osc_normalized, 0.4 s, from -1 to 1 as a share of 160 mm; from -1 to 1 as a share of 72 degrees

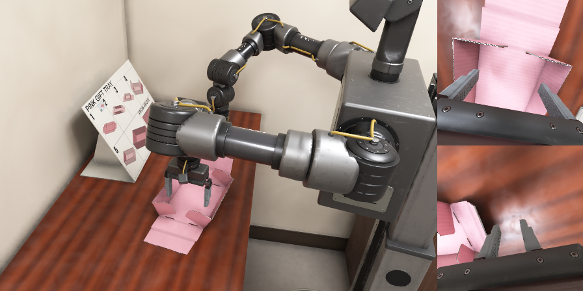R 503 -213 55, 0 9 -100, -2 -100 -9, 36. L 497 72 57, 0 0 -100, 100 -2 0, 110. Base. Camera 166 918 830, 23 -81 -54, -95 -31 6

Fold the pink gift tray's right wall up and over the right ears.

[0.000, 0.000, 0.000, 0.000, 0.000, 0.000, 0.35, 0.005, 0.315, 0.059, 0.000, 0.000, 0.000, -1.00, 0.000, 0.000, 0.000]
